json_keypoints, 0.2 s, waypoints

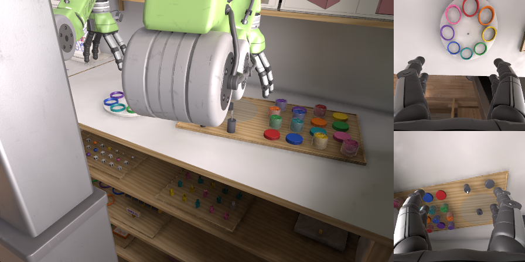R 446 -111 972, 0 0 -100, 0 100 0, 126, tips 18 -74 147, 18 74 147, -18 74 147, -18 -74 147. L 410 339 971, 0 0 -100, 0 -100 0, 126, tips 18 74 147, 18 -74 147, -18 -74 147, -18 74 147. Base. Camera -256 -385 1277, 74 43 -52, 51 -86 1
{"right": {"points": [446.7, -111.0, 1092.1, 446.3, -184.3, 972.3, 446.3, -38.2, 971.9], "thumb": [18.4, -73.8, 146.7], "index": [18.4, 73.7, 146.7], "middle": [-18.4, 73.7, 146.7], "ring": [-18.4, -73.7, 146.7]}, "left": {"points": [410.3, 339.0, 1091.0, 409.9, 265.9, 971.0, 410.0, 412.0, 970.9], "thumb": [18.4, 74.0, 146.6], "index": [18.4, -74.1, 146.5], "middle": [-18.4, -74.1, 146.5], "ring": [-18.4, 74.1, 146.5]}, "base": [0.0, 0.0, 0.000]}

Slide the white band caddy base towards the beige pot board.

{"right": {"points": [445.1, -112.3, 1092.7, 444.8, -185.4, 972.8, 444.8, -39.3, 972.7]}, "left": {"points": [408.5, 337.8, 1092.1, 408.3, 264.8, 972.1, 408.4, 410.9, 972.2]}}
